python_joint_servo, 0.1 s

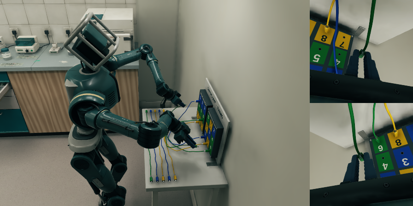R joints 96 38 -117 111 -141 74 -73, 545 -193 134, 67 -22 -71, 30 95 -1, 12. L joints 99 33 -120 109 -138 73 -69, 549 175 135, 67 22 -71, -31 95 0, 12. Torso joints 450. Base. Camera 272 -1084 1016, 6 82 -56, 100 -7 1
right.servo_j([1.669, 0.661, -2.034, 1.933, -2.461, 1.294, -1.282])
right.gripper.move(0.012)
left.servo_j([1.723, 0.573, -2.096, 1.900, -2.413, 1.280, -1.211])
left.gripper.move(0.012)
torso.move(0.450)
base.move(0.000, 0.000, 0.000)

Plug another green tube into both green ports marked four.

right.servo_j([1.666, 0.639, -2.052, 1.825, -2.470, 1.098, -1.420])
right.gripper.move(0.000)
left.servo_j([1.711, 0.560, -2.107, 1.800, -2.438, 1.095, -1.363])
left.gripper.move(0.000)
